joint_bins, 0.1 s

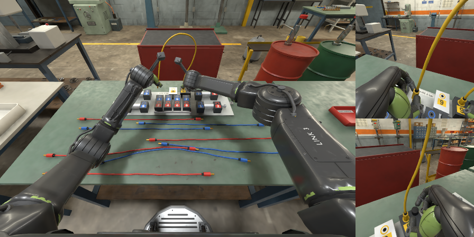R joints 85 10 -99 57 -143 56 -53, 741 -48 91, 47 38 -80, 70 -71 8, 14, tips 17 26 107, 17 67 107, 6 43 72, -10 40 64, -21 39 57. L joints 53 12 -35 83 7 -78 84, 683 103 134, 42 -41 -81, -76 -64 -7, 4, tips 19 -32 108, 19 -56 109, 6 -45 63, -10 -43 55, -22 -42 50. Torso joints 411. Base. Head 0 49. Camera 103 1 527, 66 0 -75, 0 -100 0

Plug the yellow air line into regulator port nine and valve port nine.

132 140 128 149 127 136 132 35 128 128 128 128 128 128 128 128 128 128 128 128 128 128 129 133 120 125 111 125 133 128 0 128 128 128 128 128 128 128 128 128 128 128 128 128 128 128 128 128 128 128 128 128
